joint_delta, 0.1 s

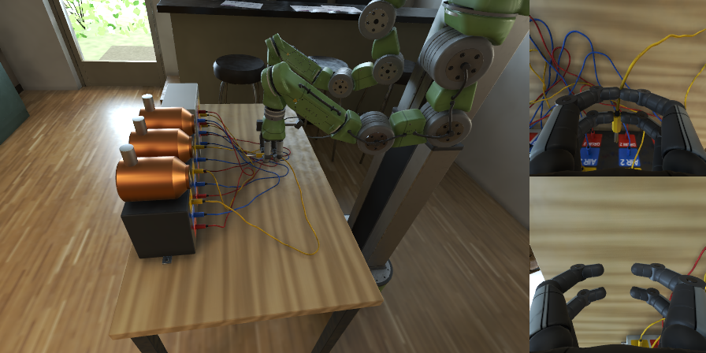R joints 30 -31 77 67 119 149 -3, 388 -378 100, 0 0 -100, -2 100 0, 34, tips 19 -25 131, 18 25 131, -18 25 131, -18 -25 131. L joints -15 -18 76 61 105 165 31, 468 94 148, 2 0 -100, -2 100 0, 0, tips 17 8 131, 18 -4 131, -18 -12 129, -18 11 129. Torso joints 714. Base. Camera 604 773 672, -14 -74 -66, -99 13 6

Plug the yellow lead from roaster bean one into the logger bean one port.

R501503498498501499500500t499499500i500500500m500501500r500499500 L499502499499500500501500t502479482i500530471m500529477r500470477 B501497500
